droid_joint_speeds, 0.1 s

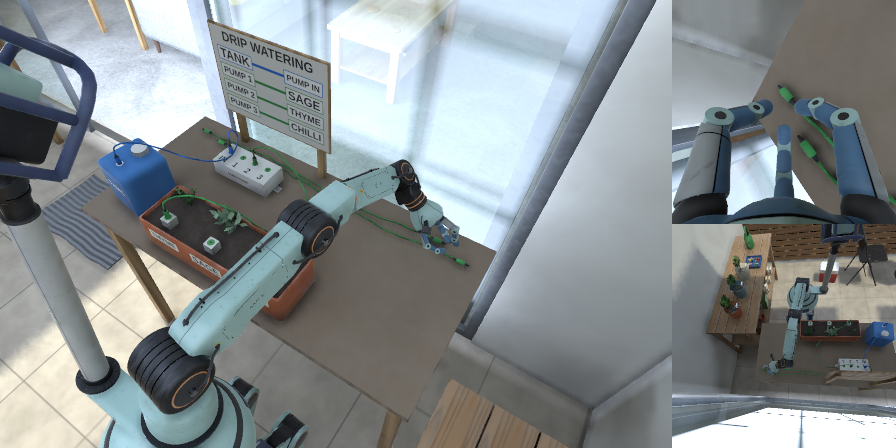R joints 8 63 38 -48 67 -82, 672 -277 844, 4 -72 -70, -3 70 -72, 30, tips 0 -23 146, 20 12 147, -20 12 147. Torso joints 192. Base. Camera -136 -432 1855, 53 35 -77, 55 -83 0

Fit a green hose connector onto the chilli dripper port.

[0.04, 0.06, -0.07, 0.01, -0.03, -0.03, 0.80, 0.000, 0.010, -0.005, -0.027, -0.015, -0.012, 0.019, -0.015, -0.010, 0.000, 0.000, 0.000, 0.00]
